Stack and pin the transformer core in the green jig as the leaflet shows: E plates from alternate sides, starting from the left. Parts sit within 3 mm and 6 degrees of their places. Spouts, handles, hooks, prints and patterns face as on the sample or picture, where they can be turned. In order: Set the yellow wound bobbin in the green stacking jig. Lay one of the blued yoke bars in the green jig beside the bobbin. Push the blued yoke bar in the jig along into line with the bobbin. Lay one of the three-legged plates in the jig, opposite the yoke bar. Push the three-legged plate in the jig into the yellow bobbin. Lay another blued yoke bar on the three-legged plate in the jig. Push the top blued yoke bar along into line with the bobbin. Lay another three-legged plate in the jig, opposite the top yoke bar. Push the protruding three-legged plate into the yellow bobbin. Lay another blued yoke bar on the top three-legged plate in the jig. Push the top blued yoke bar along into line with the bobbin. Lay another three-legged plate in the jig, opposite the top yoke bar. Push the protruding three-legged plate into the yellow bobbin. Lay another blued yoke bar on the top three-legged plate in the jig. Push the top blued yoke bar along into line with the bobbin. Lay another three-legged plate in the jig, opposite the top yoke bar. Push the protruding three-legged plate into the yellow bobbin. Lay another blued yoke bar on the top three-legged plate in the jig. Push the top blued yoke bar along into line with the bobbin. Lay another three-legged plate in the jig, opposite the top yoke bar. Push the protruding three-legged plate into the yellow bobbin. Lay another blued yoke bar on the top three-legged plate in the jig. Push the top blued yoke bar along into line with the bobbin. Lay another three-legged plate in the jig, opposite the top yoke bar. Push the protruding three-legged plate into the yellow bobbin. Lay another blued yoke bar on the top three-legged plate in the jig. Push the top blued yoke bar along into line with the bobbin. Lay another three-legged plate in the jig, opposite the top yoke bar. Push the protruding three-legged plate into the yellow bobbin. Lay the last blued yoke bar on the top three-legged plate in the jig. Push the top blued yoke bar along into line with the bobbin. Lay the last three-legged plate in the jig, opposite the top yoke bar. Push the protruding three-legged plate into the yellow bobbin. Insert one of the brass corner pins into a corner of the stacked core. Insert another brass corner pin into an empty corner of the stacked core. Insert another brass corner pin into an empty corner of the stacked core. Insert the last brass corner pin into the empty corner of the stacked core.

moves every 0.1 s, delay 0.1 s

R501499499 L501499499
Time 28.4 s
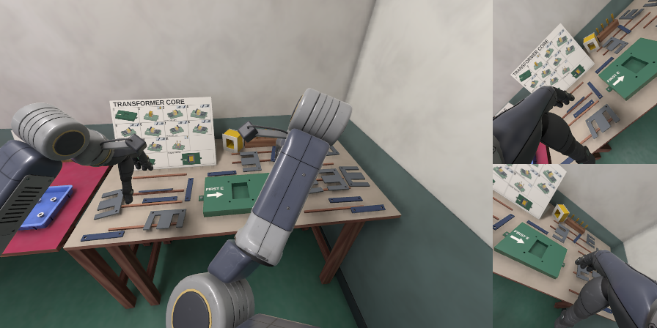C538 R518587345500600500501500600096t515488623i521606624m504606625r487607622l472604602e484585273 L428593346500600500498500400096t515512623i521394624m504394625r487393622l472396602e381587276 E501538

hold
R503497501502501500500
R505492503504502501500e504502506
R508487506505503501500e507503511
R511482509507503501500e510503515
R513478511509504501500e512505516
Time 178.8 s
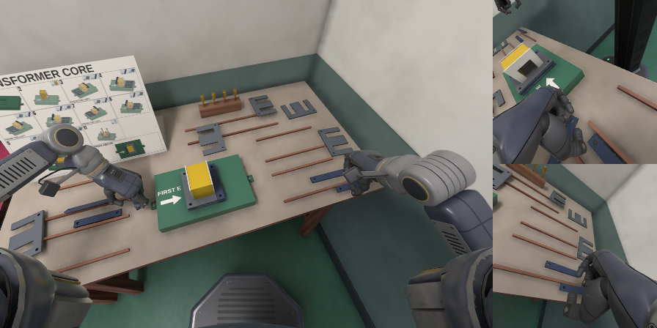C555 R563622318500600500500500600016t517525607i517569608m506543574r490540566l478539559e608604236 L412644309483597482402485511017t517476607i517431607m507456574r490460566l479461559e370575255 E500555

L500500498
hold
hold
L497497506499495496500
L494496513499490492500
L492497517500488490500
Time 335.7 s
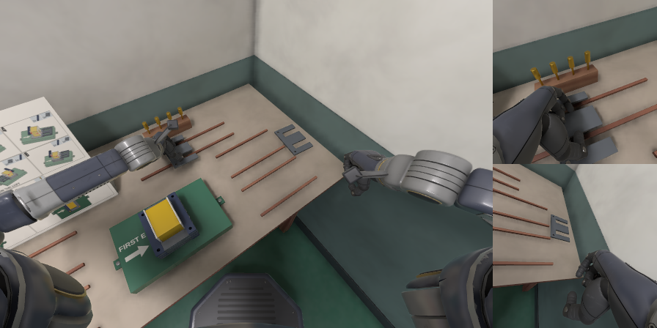C555 R563622317500600500500500600016t517525607i517569607m507544574r490540566l479539559e622548243 L437644361536590524557499418024t517480607i517428608m506455563r489457556l478458551e378586270 E500555

L500501500
L501505500501501500500
L501507499
L500504499
L500502499
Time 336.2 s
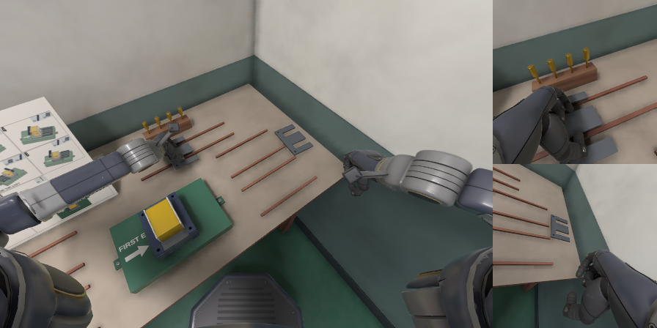C555 R563622317500600500500500600016t517525607i517569607m507544574r490540566l479539559e622548243 L437646361537590524556500417024t517480607i517428608m506455563r489457556l478458551e379588270 E500555

L500501499
L500501498
hold
hold
hold
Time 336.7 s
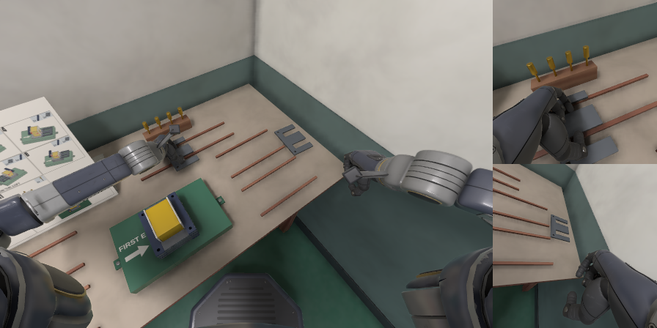C555 R563622317500600500500500600016t517525607i517569607m507544574r490540566l479539559e622548243 L437647361537590524556500417024t517480607i517428608m506455563r489457556l478458551e379589270 E500555

hold
hold
L501498500
hold
L500499499
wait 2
L500500499t500488496i502512495m500500499
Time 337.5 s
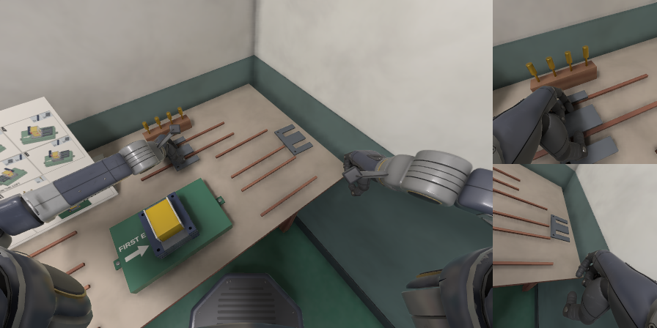C555 R563622317500600500500500600016t517525607i517569607m507544574r490540566l479539559e622548243 L437647361537590524556500417024t517480607i517428608m506455563r489457556l478458551e379589270 E500555

Lt500496499i500504499m500500499
Lt500501500i500499500m500500501
L500499499t500503500i500498500m500500501
Lt499504500i500496500
L500498499t499503500i499496500m500501503r500501502l500501501
L500495499t500501499m500501505r500501504l501503503
L500492499t500499499i499499499m500500506r500502506l501502505
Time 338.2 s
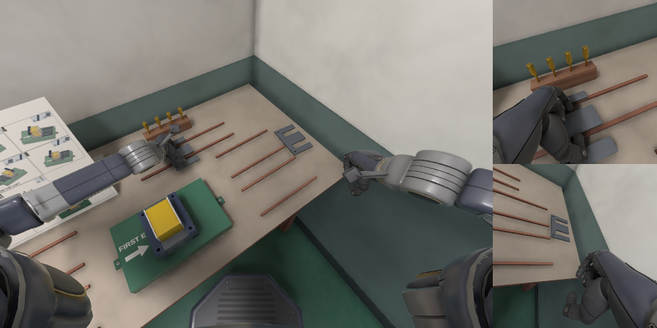C555 R563622317500600500500500600016t517525607i517569607m507544574r490540566l479539559e622548243 L437646361537590524556500417029t516484607i516423608m506456566r490458558l478460553e379588270 E500555

L500489499m500500506r500500504l500501503e497492502
L500488499m500501505r500500502l500500502e497491502
L500492499r500500502l500500502e498494502
Lm500501502
L500499499m500500501r500500502l501500502
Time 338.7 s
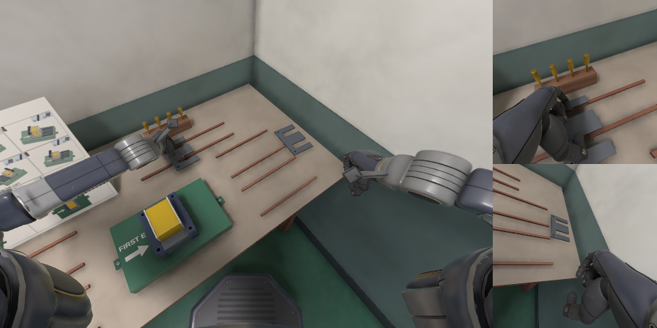C555 R563621317500600500500500600016t517525607i517569607m507544574r490540566l479539559e622548243 L437642361536590524556500417028t516483606i516423607m506457574r490459564l478461557e378585271 E500555

hold
Lr500501501l500500502
Lr500501501l500500501
L500495496500502501500
L498488490499504503500r500501501
L496482482498507505500
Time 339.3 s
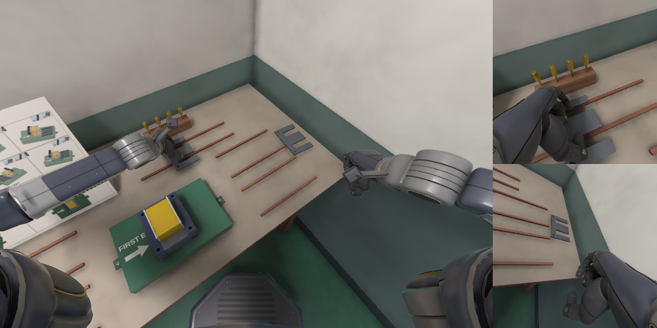C555 R563621317500600500500500600016t517525607i517569607m507544574r490540566l479539559e622548243 L437640359535591523554500416028t516483606i516423607m506456574r490460566l478461559e377583270 E500555

L495480473496511507500
L494480468495513508500e487464487
L494481467496513509500e488460486
L494482467496513510500e490464484
L494483467496513510500e492465483
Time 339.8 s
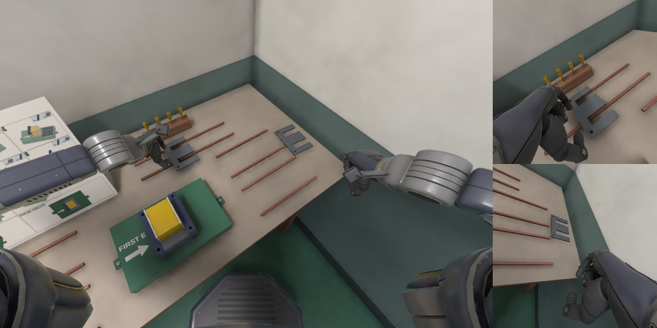C555 R563622317500600500500500600016t517525607i517569607m507544574r490540566l479539559e622548243 L433630343524597509533501406028t516483606i516423607m506456574r490460566l478461559e371565262 E500555

L494483467497513510500e494467480
L494485466497513510500e496467479
L494486467498513509500e499468477
L495488468499513509500e501470477
L496492471499512509500
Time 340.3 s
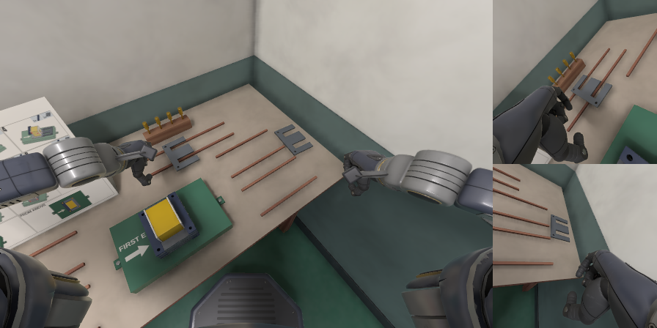C555 R563622317500600500500500600016t517525607i517569607m507544574r490540566l479539559e622548243 L429622325507600502509501400028t516483606i516423607m506456574r490460566l478461559e369548250 E500555

L496498477499509507500
L497501485499506504500
hold
L500500498
hold
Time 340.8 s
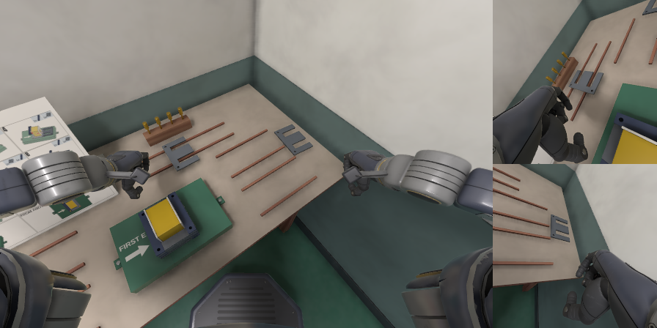C555 R563622318500600500500500600016t517525607i517569607m507544574r490540566l479539559e622548243 L428622318500600500500500400028t516483606i516423607m506456574r490460566l478461559e369544245 E500555

hold
B500500503
B499500512
B498499525
B496498538
B495498550
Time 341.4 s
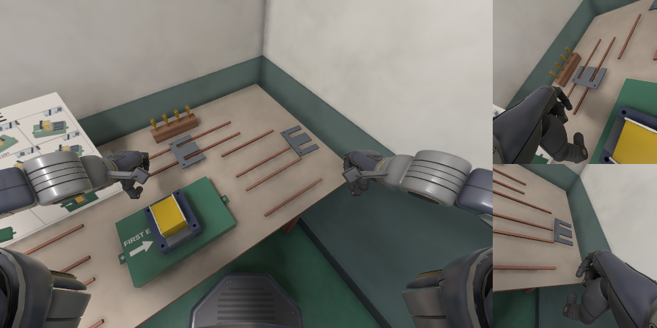C555 R563622317500600500500500600016t517525607i517569607m507544574r490540566l479539559e622548243 L428622318500600500500500400028t516483606i516423607m506456574r490460566l478461559e369544245 E500555

B494498559
B494498566
B494497572
B493497575
B493497575
